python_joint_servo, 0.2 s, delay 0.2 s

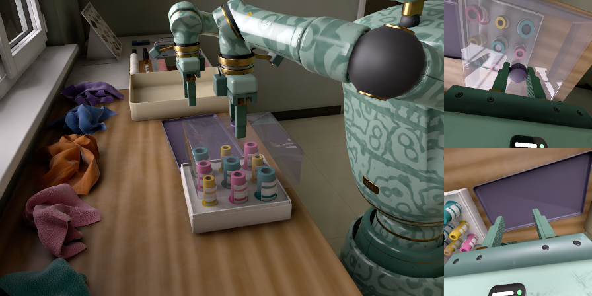R joints 108 63 -78 102 -134 131 -3, 520 -357 170, 0 -1 -100, -9 -100 1, 53. L joints 127 6 -94 83 148 -111 104, 508 -26 217, -1 0 -100, 13 99 -1, 31. Torso joints 183. Base. Camera 774 638 552, -29 -83 -47, -94 34 -2
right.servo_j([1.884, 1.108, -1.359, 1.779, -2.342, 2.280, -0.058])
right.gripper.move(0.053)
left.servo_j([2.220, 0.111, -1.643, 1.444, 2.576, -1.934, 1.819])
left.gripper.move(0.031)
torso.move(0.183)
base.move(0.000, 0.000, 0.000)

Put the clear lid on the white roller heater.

right.servo_j([1.883, 1.107, -1.358, 1.779, -2.341, 2.280, -0.057])
left.servo_j([2.225, -0.058, -1.641, 1.294, 2.584, -1.923, 1.831])
left.gripper.move(0.021)
